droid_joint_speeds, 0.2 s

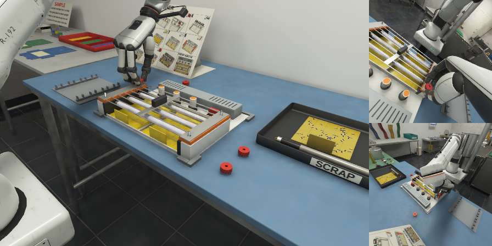R joints -16 48 55 -53 150 133, 597 165 81, -1 0 -100, -100 -4 1, 17, tips 20 48 176, 34 85 177, 9 86 178, -14 61 80, -31 60 72. Torso joints 416. Base. Camera 77 -470 380, 66 55 -50, 65 -76 1

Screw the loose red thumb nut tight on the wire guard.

[-0.01, -0.04, 0.06, 0.10, -0.14, 0.14, 0.98, 0.000, -0.015, 0.005, 0.000, 0.005, 0.000, 0.001, 0.010, 0.002, 0.000, 0.000, 0.000, 0.000, 0.000, 0.000, 0.000, 0.000, 0.000, 0.00]
